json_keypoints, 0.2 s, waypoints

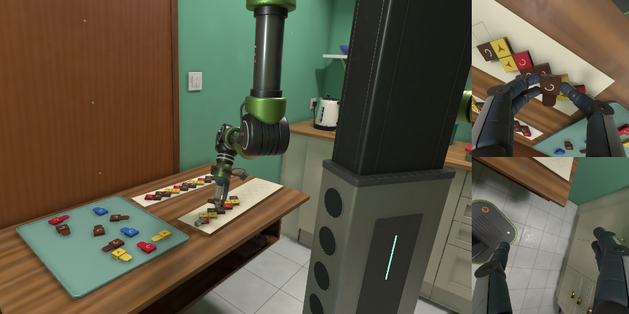R 202 -178 244, 56 0 -83, 72 -49 48, 126, tips 0 -75 146, 12 74 147, -12 74 147. L 349 242 76, 16 3 -99, -88 47 -13, 28, tips 0 23 145, 12 -23 147, -12 -22 147. Base. Camera -613 505 570, 90 -30 -31, -30 -95 5
{"right": {"points": [134.8, -178.8, 343.4, 149.2, -142.3, 208.5, 254.6, -214.5, 279.3], "thumb": [0.0, -74.9, 145.6], "index": [11.5, 73.7, 146.7], "middle": [-11.5, 73.7, 146.7]}, "left": {"points": [330.2, 238.9, 194.4, 328.0, 253.3, 72.9, 370.3, 230.7, 79.1], "thumb": [0.0, 23.1, 145.0], "index": [11.5, -22.6, 146.6], "middle": [-11.5, -22.2, 146.5]}, "base": [0.0, 0.0, 0.000]}

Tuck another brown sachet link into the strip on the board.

{"right": {"points": [134.9, -178.7, 343.4, 149.2, -142.2, 208.5, 254.6, -214.4, 279.2], "index": [11.5, 73.6, 146.8], "middle": [-11.5, 73.6, 146.8]}, "left": {"points": [372.3, 170.8, 193.9, 378.1, 172.3, 72.9, 409.4, 161.5, 78.9], "thumb": [0.0, 18.1, 143.6], "index": [11.5, -18.8, 145.8], "middle": [-11.5, -18.6, 145.9]}, "base": [0.0, -0.1, 0.000]}
